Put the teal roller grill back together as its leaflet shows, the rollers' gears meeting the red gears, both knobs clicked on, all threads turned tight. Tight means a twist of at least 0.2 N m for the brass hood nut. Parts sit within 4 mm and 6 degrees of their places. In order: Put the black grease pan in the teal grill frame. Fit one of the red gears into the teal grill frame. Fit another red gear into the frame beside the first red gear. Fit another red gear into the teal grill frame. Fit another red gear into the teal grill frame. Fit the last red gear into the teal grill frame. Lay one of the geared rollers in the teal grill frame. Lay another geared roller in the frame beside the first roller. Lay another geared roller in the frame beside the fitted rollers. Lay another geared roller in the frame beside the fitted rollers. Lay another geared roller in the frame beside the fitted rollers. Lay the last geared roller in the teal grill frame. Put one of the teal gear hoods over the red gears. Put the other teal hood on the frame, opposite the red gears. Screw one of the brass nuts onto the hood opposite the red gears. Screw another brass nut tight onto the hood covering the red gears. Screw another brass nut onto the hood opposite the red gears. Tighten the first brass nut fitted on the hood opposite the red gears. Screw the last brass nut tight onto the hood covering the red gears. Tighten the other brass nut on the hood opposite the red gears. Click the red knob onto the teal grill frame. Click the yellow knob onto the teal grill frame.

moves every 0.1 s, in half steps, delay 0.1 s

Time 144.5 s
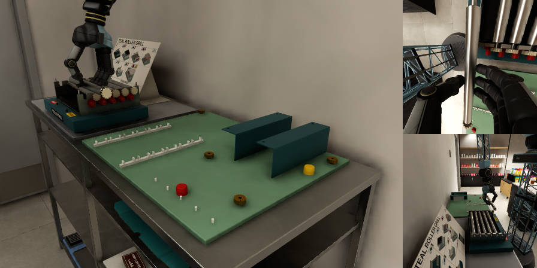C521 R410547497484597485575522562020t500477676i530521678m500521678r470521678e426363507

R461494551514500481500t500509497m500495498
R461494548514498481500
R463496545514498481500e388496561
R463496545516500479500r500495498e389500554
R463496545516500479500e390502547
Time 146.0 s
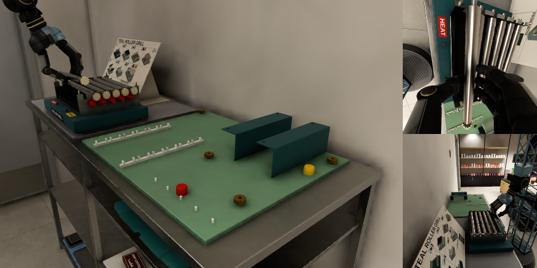C521 R379550537535591522569459560020t500477676i530520678m500520678r470521678e353372537

R497502500500500500500e503504500
Re503500500
R500498500
hold
hold
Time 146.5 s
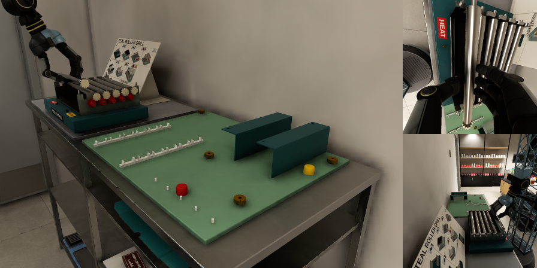C521 R379551537535591522569459560020t500477676i530520678m500520678r470521678e353373537

hold
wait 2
R500502500
R498508499500502500500
R497514500
R499518502
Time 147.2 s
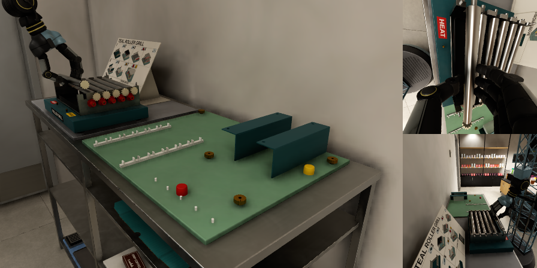C521 R379553537535591522570459559020t500477676i530520678m500520678r470521678e353374538

R499516502502500501500
R499514502503500503500
R500514500506500502500
R501518498510500501500
R498522496516500490500
